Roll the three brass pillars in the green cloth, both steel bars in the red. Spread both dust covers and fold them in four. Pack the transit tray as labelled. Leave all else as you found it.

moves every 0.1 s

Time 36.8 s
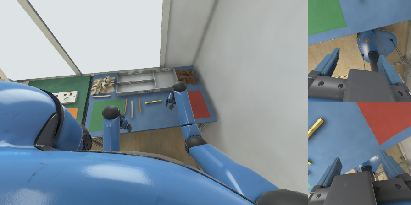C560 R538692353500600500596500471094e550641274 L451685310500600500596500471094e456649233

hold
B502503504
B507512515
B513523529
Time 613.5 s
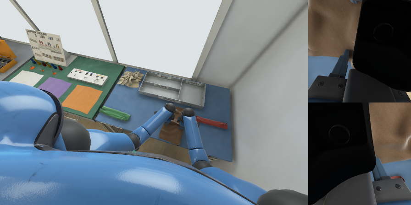C559 R556724330501600504529496596049e557651249 L529724339502600505471505404049e473650280

hold
R501503501501500500497
L500504500501500500500
R501504500
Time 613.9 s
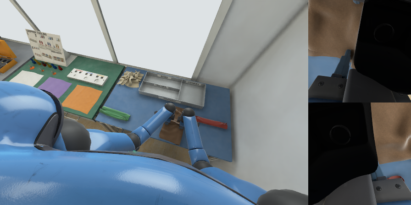C559 R556724330501600504529495596040e557651249 L529724338502600504471504404042e473649280

hold
R501504500500500499495 L500504501501500500493
hold
L500503501
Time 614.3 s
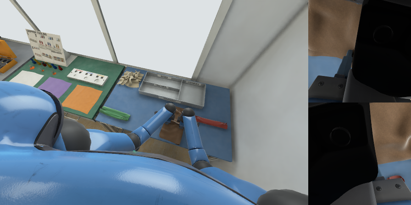C559 R556724330502600504529496596035e557651249 L529724339501600505471505404035e473649280

hold
R501504501501500500493 L500503501500500499493
hold
L500504501
hold
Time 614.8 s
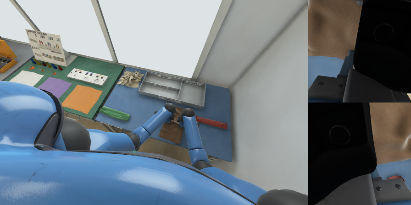C559 R556724330501600505529495596028e557651249 L529724339502600504471505404028e473650280

R500504500500500500492 L500503501501500500492
hold
L500504501500500500500
hold
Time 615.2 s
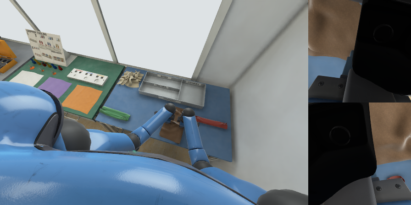C559 R556724330501600504529495596021e557651249 L529724339502600504471505404021e473650280

R501504501501500499493 L500503501500500500493
hold
R500503500500500500500 L500504501
R500504500
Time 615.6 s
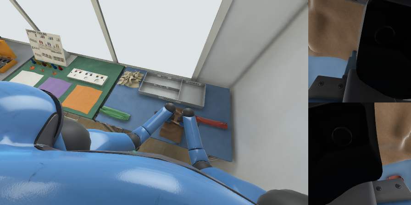C559 R556724330502600505529494596016e557651249 L529724339502600504471505404015e473649280

R501504500500500500492 L500504500500500500492
R501504500499500500492 L500504500500500500492
R500504499499500500500 L499504500500500500493
L499504500500500500493
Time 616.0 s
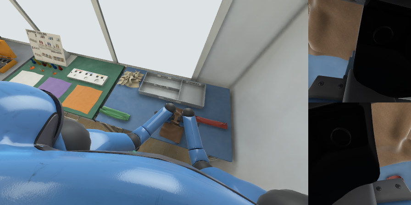C559 R556724330502600505529494596008e557651249 L529724339502600504471505404013e473649280

L499504500500500500493
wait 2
R501505499 L499505500
hold
R500504499 L499504500
hold
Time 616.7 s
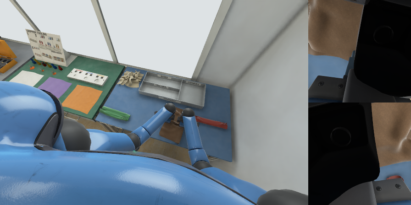C559 R556724330502600505529494596008e557651249 L529724339502600505471505404013e473649280

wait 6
L499505500
hold
L499504500
hold
R501505499
hold
R500504499
hold
hold
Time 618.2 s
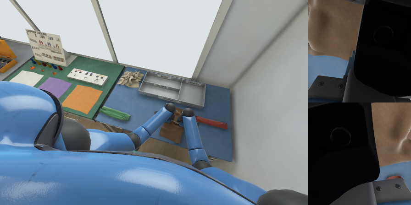C559 R556724330502600505529494596008e557651249 L529724339502600505471505404013e473650280

L499505500
hold
L499504500
hold
R501505499
hold
R500504499
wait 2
L499505500
hold
L499504500
R501505499
hold
R500504499
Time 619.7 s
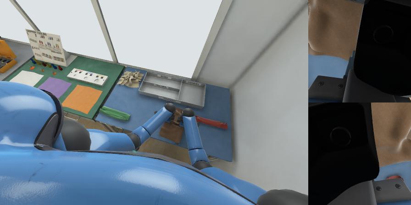C559 R556724330502600505529494596008e557651249 L529724339502600505471505404013e473650280

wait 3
R501505499
hold
L500505500
R501504499
hold
R500505499 L499504500
hold
hold
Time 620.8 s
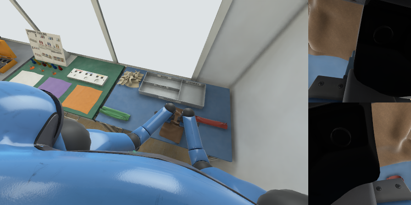C559 R556724330502600505529494596008e557651249 L529724339502600505471505404013e473650280

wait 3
R501504499
hold
hold
L499503500
R500503499499500500500 L499502500
R500501499498500501500 L499500500499500501500
R500499499497500501500 L499498500498500501500
R500496499497500500500 L500496500497500501500
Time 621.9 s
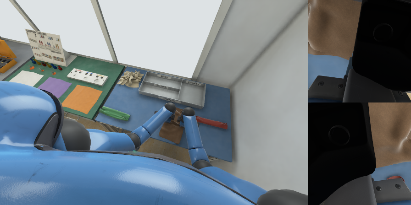C560 R556724329501600502529498596007e557651249 L528723338501600503471503404011e473649280

R500494499497500500500 L500494499497500501494
R500493499498500501495 L500493499498500501494
R500492499 L500492499499500500495
R500492499 L500491500500500500500
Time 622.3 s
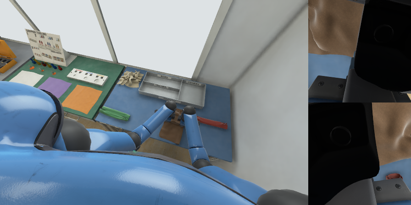C560 R556720329500600500529500596007e557651250 L528720338500600500471500404005e474649280

R500492499 L499492499
R500492499 L499492500
R500493500 L499493500
R501495500 L500494500500500500490
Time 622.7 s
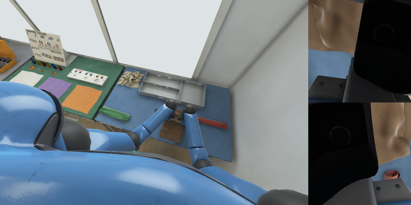C560 R556717329500600500529500596004e557651249 L528717338500600500471500404005e473649280

R501497500 L500496500
hold
hold
hold
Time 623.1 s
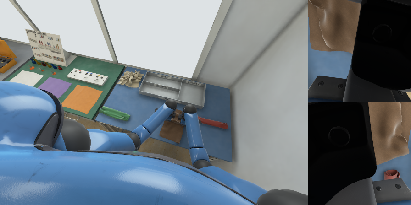C560 R556717329500600500529500596004e557651249 L528716338500600500471500404004e473649280

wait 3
R500498499 L499498500
R500495499500500499500 L499495500
R500491500501500499500 L499491500501500500500
R500488500502500499500 L500488500502500500500
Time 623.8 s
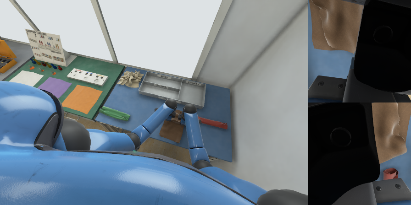C560 R555714329500600501529499596004e557651249 L528714338501600501471501404004e473649279

R501485499502500499500 L500485500503500500500
R501482500502500499500 L499482499503500499500
R500481500503500499500 L499481500503500499500
R500481500503500498500 L500481500503500500500
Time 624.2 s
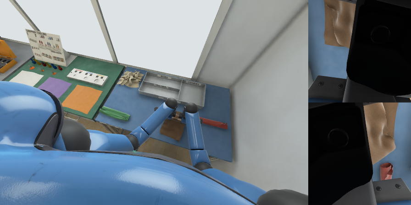C560 R555707329501600505529495596004e557652246 L528707338502600505471506404004e471650278

R500481500503500498500 L500481500503500499500
R500481500504500499500 L500481500504500499500
R500481500505500499500 L500481500505500499500
R500481500505500498500 L500480500506500498500
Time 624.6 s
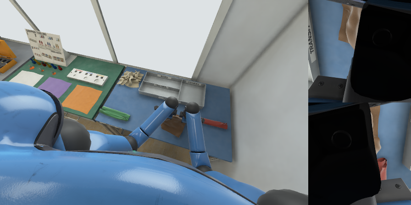C560 R555698329503599511529488595004e557652244 L528698338503599511471512405004e470651275

R500481500506500497500 L500480501507500498500
R500481501507500497500 L500481501507500498500
R500481501507500498500 L500481500507500498500
R501482500507500498500 L500481500507500498500
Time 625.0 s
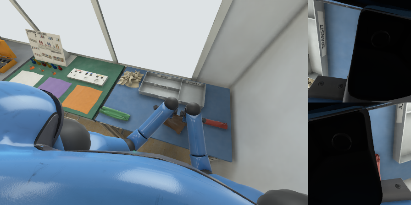C560 R555690330507597521528478593004e557653240 L529689338507597522472523407004e468652273

R501484500506500498500 L500483501506500499500
R500486501505500498500 L500486501505500499500
R500490500503500499500 L500490500503500499500
R501494500502500499500 L500494500502500499500
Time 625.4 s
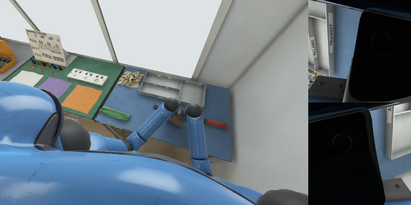C559 R555684330509595528528470591004e557653238 L529683338509595529472530409004e466652271

hold
L499499500
R500500500
hold
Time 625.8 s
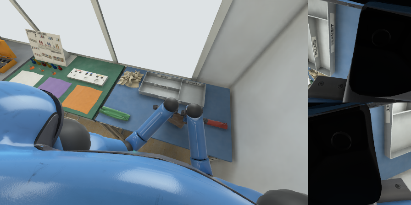C560 R555683330509595529527469591004e557653237 L529683338509595530472531409004e466652271

hold
hold
hold
hold
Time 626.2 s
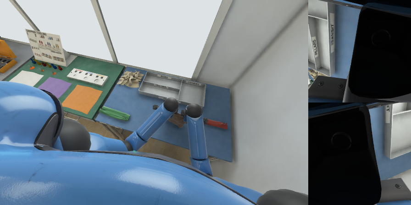C560 R555683330509595529527469591004e557653237 L529683338509595529472531409004e466652271

hold
hold
hold
hold
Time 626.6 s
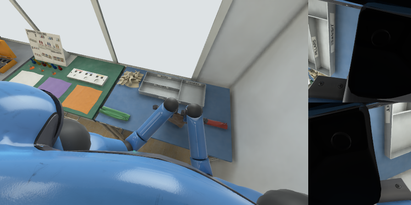C560 R555683330509595529527469591004e557653237 L529683338509595529472531409004e466652271

hold
hold
hold
hold
